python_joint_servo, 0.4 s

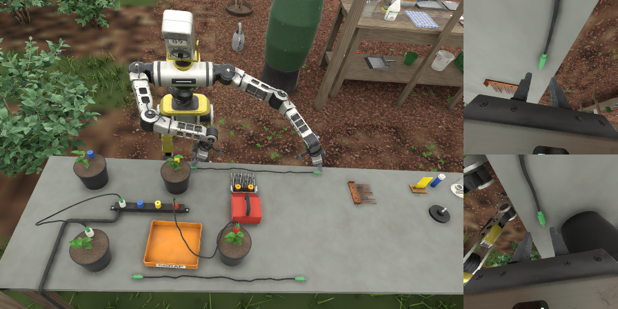R joints 81 -9 -99 72 83 -104 -2, 386 42 65, -3 -39 -92, 100 -9 0, 36. L joints 57 65 -57 48 52 -72 -110, 445 702 66, 5 48 -88, -100 10 0, 36. Torso joints 419. Base. Camera 1372 25 1295, -63 13 -76, 10 99 9
right.servo_j([1.420, -0.160, -1.723, 1.264, 1.446, -1.808, -0.039])
right.gripper.move(0.036)
left.servo_j([1.000, 1.142, -0.998, 0.845, 0.902, -1.252, -1.917])
left.gripper.move(0.036)
torso.move(0.419)
base.move(0.000, 0.000, 0.000)

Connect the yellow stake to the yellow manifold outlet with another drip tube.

right.servo_j([1.367, -0.169, -1.762, 1.216, 1.400, -1.759, -0.087])
left.servo_j([0.963, 1.088, -1.003, 0.770, 0.894, -1.190, -1.914])
